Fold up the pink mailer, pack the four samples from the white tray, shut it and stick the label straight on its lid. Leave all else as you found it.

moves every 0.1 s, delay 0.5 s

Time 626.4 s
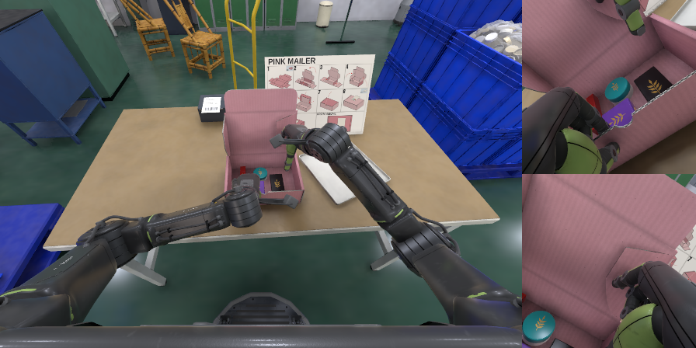C551 R521612363480596519490479597067t515493624i516606624m507543574r490540566l479539559e586606288 L497634337501599515505515401000t515457620i517446623m507455563r490458556l478458551e424606290 E500552

R509500476495505500500t501522502i501478503m500500497r500500497l500501498 L491484498500510500500t500503500i500499500
R506498481496504500500t501528501i501474502l501500497 L489478497500511499500t500508502i500494501m500500502r500501501l500501501
R501491489498501500500t500497499i500503499m500500501r500500501l500500501 L489476498500512499500t500512503i499489502m500501505r500503503l501502503e477483504
R495482497499497500500t500493499i500507499m500500501r500500501l500500501 L488477499500513500500t500513504i499487502m500501504r500501506l501502505e476481504
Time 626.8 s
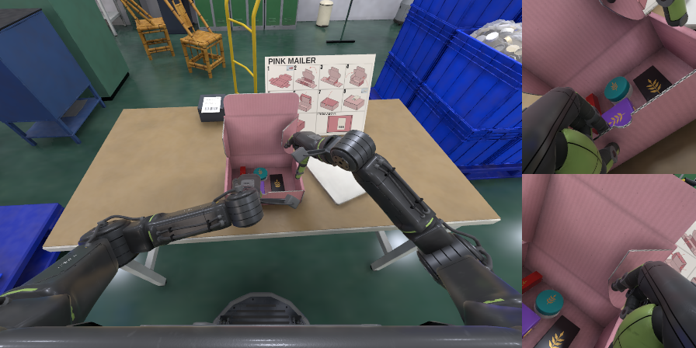C551 R527612353477596514472480594062t515494625i515600626m507543574r490540566l479539559e598604280 L497635336500599514505514401000t515457620i516444623m507455563r490458556l478458551e424606289 E500552

R491473501499494501500t500488499i500511499m500500502 L481479499500513500500t500511502i499492501m500502505r500501505e469480497
R489469501499493501500t500489499i500510499r500500501l500500501 L476482499499512498500t500509501i500495500m500500506
R488466500499493501500t500485498i500514497m500500501 L476485500498506495500t500507500i500497500r500500502l500500502
R488465500499493501500t500486498i500512497 L480488501496498492500t500507501i500495501m500499504r500500502
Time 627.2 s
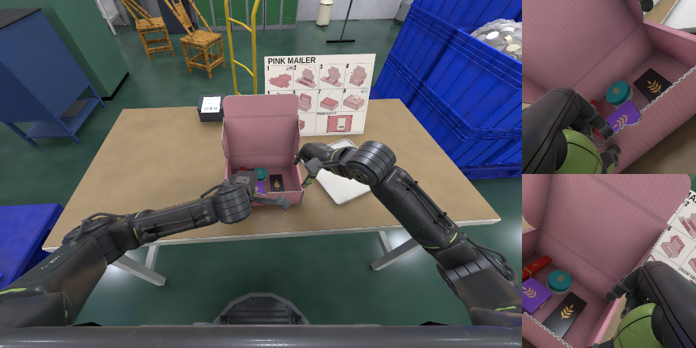C551 R532612342476597509476485596032t516514627i515580629m507544571r490540564l479539557e604604273 L494630335501599513491514401000t515462620i516441623m507455564r490458556l478459551e417602289 E500552

R489466500500493502500t500491498i500508498 L485490502494492491500r500500502l500500502
R490467500500493502500t500494499i500508498 L487491504494489490500t500506500i500495500r500500502l500500502
R492472500499494501500m500500501 L487492504494487489500t500504500i500496500r500500502
R494478500500495501500 L486493505494487489500t500504500i500496500
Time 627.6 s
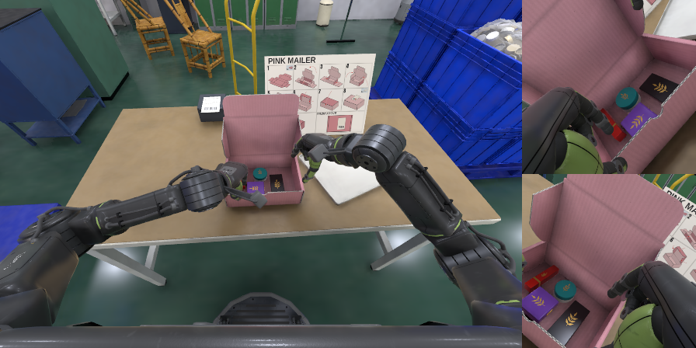C551 R529602342474596506470486594048t515504626i515591627m507543573r490540565l479539559e602600280 L487621335504599512473513405018t515476624i515429625m507457570r490460562l479461556e404594288 E500552

R496487500 L487495510494488489500t500504500i500496500
L488498517494489490500
L493504523496494494500
R501500499 L497510525499498498500
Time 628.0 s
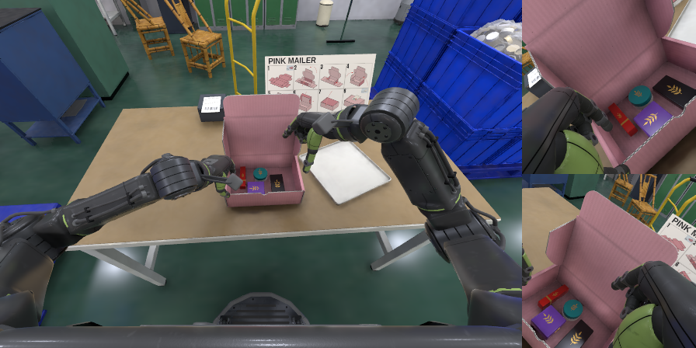C551 R523586342472596502459487590071t515488623i515604624m507543574r490540566l478539559e597592293 L479616336519598506486508401030t515484624i515422626m507456574r490460565l478461559e396591282 E500552

L499520516
L499527505e501507494
L499522499e499505494
L499512498
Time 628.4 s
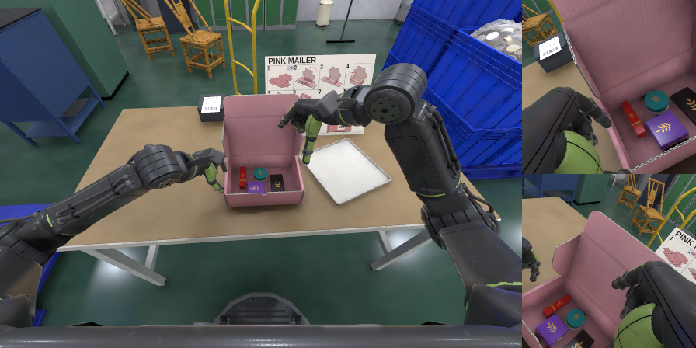C551 R522581343471596501457486589071t515487623i515604624m507543575r490540566l478539559e596590295 L475614341532595502502501400036t515488624i515418626m507456574r490460566l478461559e394590280 E500552

L500507499
L500509498
L500510498i499499500
hold
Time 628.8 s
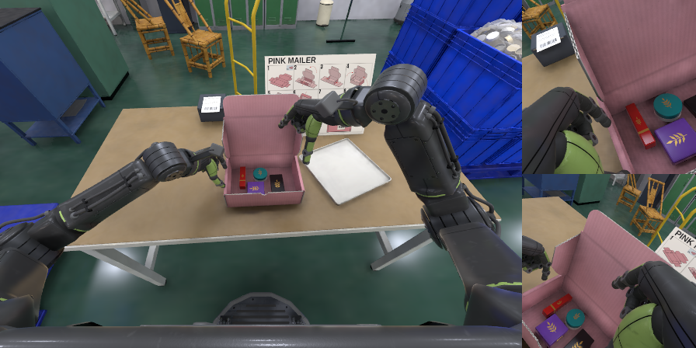C551 R522582343471596501457486589071t515487623i515604624m507543575r490540566l478539559e596591294 L474623348534594501504499400037t515489624i515418626m507456574r490460566l478461559e395592279 E500552

Li498499500
hold
Lt499499501i498498500
Li498498500
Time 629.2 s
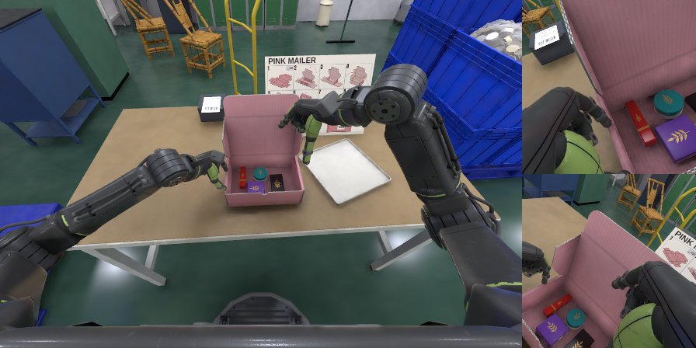C551 R522581343471596501457486589071t515487623i515604624m507543575r490540566l478539559e596591295 L474625349535594503504501400037t515489624i516418625m507456574r490460566l478461559e395593279 E500552

R500499499
hold
R501499499 Lt498498500
Li499498500
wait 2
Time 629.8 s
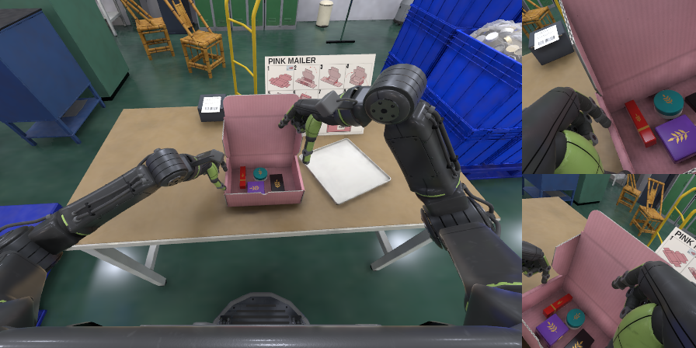C551 R522582343471596501457486589071t515487623i515604624m507543575r490540566l478539559e596591295 L474625349535594502504501400037t516489625i515418625m507456574r490460566l478461559e395593279 E500552

R500499500
Li499498500
Lt497498500
hold
hold
hold
Lt497498499
hold
hold
Lt497497500
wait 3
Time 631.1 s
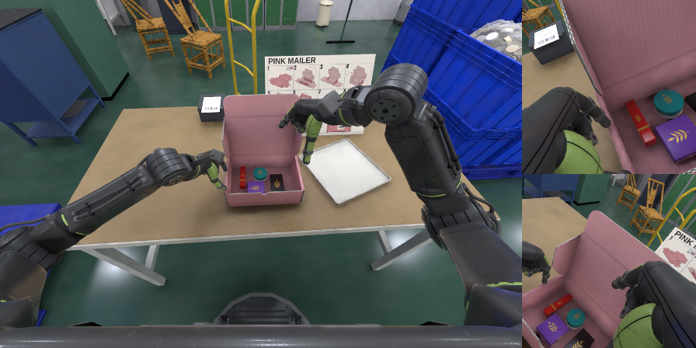C551 R522581343471596501457486589071t515487623i515604624m507543575r490540566l478539559e596591295 L473625349535594502504501400037t516489624i515418625m507456574r490460566l478461559e395593279 E500552

Li500498501
hold
Lt496497501
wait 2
Lt496498500
Lt499495499i500503499m500500499
Lt500489499i501510499m500500497r500499498l501500498
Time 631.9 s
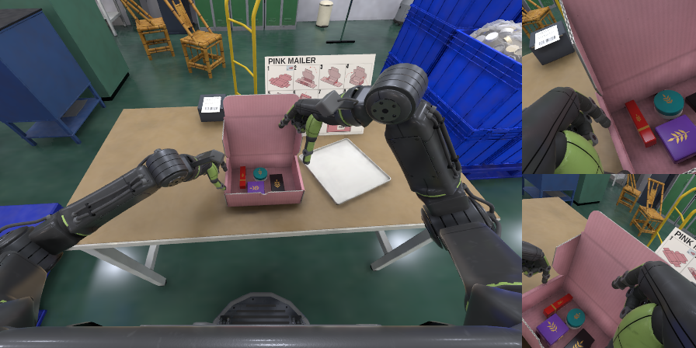C551 R522581343471596501457486589071t515487623i515604624m507543575r490540566l478539559e596591295 L473625349535594503504501400037t515489624i515418626m507456574r490460566l478461559e395593279 E500552

Lt501482498i502517498r500500497
Lt500485499i501514499m500500497r500500497l501499497
Lt500491499i500507499m500500497r500500497
Lt499496499i499496500m500500497r500500497l501500498
Lt499498500i499493501m500500497r500500497l500500498
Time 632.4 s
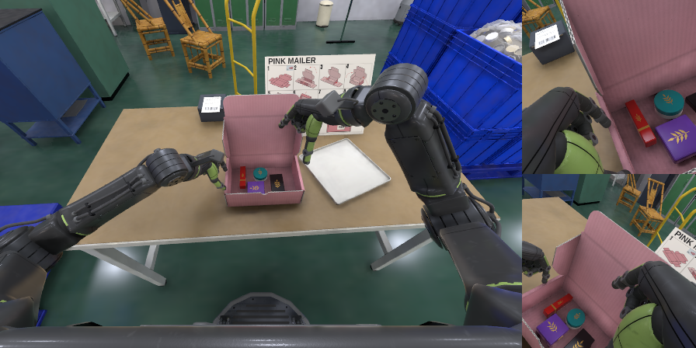C551 R522581343471596501457486589071t515487623i515604624m507543575r490540566l478539559e596591295 L473625349535594502504501400037t515489625i515418625m507456574r490460566l478461559e395593279 E500552

Lt499500500i499492501m500500497r500499498
Lt499500500i499491501m500500499
Lt499501500i499491501m500500501r500499501l500500501
Li499491501m500500503r500500502l500500502
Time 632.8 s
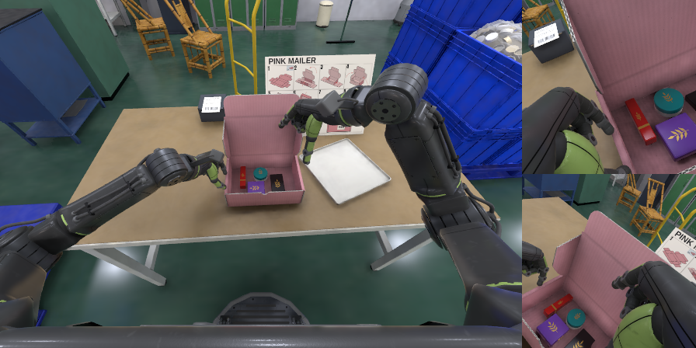C551 R522581343471596501457486589071t515487623i515604624m507543575r490540566l478539559e597591295 L473625349535594501504500400026t516484624i516430624m507456570r490460562l479460556e395593279 E500552

Lt499501500i499491501r500500503
Lm500500503l501500502
Lt499502500i499491501r500500502
Lt499502501
Lm500500501l500501501
Rt500498499i501506498m499501503r500500501 Lr500501501
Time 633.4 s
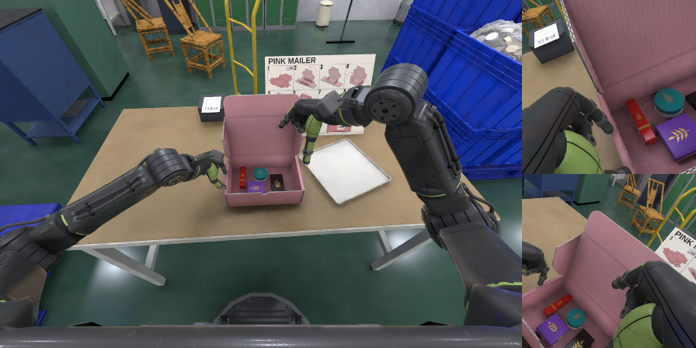C551 R522581343471596501457486589071t515487623i515604624m507543575r490540566l478539559e596591295 L473625349535594502504500400028t516485624i516428624m507456568r490459561l478460555e395593279 E500552

Rt500490496i502514494m499508519r499501513l501499504
Rt499483491i504521488m497540539r497519538l500504525
Rt501480486i505519486m495573532r494561546l495535545
Rt501485488i504514489m497569514r494585524l489575527
Rt500492492i502507492m503547495r500569500l489578499
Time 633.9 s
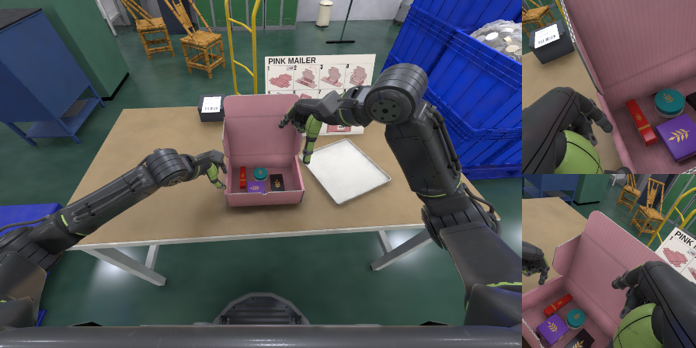C551 R522581343471596501457486589071t515487623i515604624m507543575r490540566l478539559e597591295 L473625349535594502504501400030t516486624i516426624m507456571r490459563l479460557e395593279 E500552

Rt498497497m503521493l496551479
Ri500501498m502510496r503511493l501518485
Rt500501500i500498501m501502499r501502499l502504496
R499496503499499501500t501504502i500495503m500498501 Lm500500501
